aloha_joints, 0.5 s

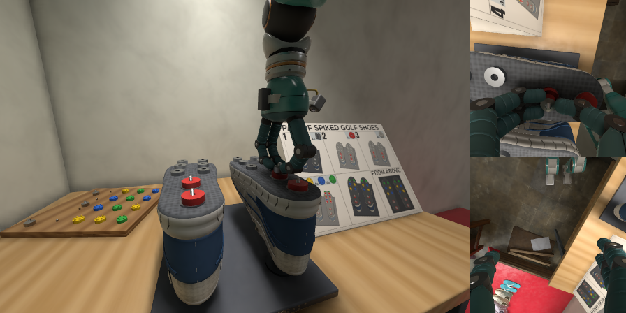R joints 106 60 -49 105 110 -114 -14, 412 -151 347, 0 0 -100, 1 100 0, 126, tips 0 -75 146, 12 74 147, -12 74 147. L joints 154 -20 147 119 74 70 -170, 410 201 180, 0 0 -100, -44 -90 0, 10, tips 0 16 129, 12 -10 131, -12 -11 131. Torso joints 457. Base. Head 46 11. Camera 171 67 257, 68 70 -19, 72 -70 0
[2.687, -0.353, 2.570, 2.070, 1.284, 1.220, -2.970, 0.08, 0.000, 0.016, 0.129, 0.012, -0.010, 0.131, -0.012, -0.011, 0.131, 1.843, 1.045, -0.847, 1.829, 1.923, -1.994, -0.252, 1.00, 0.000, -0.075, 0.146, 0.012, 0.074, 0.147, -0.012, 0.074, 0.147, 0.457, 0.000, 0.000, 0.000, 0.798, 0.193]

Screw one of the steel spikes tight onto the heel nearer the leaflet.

[2.673, -0.372, 2.546, 2.071, 1.298, 1.242, -2.755, 0.12, 0.000, 0.020, 0.130, 0.012, -0.013, 0.131, -0.012, -0.014, 0.131, 1.844, 1.045, -0.847, 1.829, 1.923, -1.995, -0.251, 1.00, 0.000, -0.075, 0.146, 0.012, 0.074, 0.147, -0.012, 0.074, 0.147, 0.457, 0.000, 0.000, 0.000, 0.798, 0.193]
